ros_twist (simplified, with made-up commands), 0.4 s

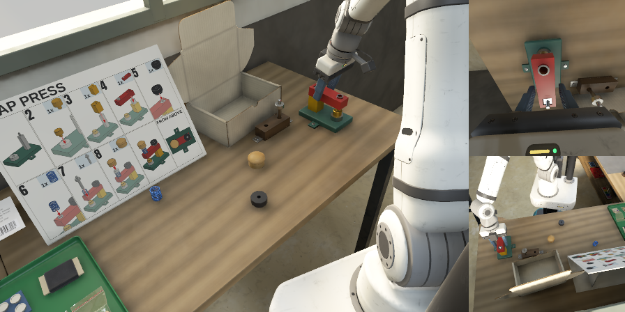R 585 -169 84, 24 9 -97, -35 94 0, 48. Camera -126 335 593, 72 -23 -65, -36 -93 -7

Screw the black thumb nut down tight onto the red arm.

twist: {linear: {x: -0.012, y: 0.014, z: 0.079}, angular: {x: -0.01, y: 0.00, z: 0.09}}
gripper: {position: 0.056}
